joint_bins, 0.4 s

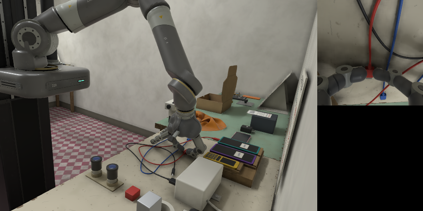R joints -33 55 -33 104 -93 -57 -19, 589 164 771, 0 34 -94, -98 21 7, 9, tips 0 -18 159, 30 126 156, 0 14 161, -30 122 159. Torso joints 753. Camera 751 -535 1146, -36 89 -28, 92 39 7

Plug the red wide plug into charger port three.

127 126 127 129 127 127 130 0 128 128 128 128 128 128 128 128 128 128 128 128 128
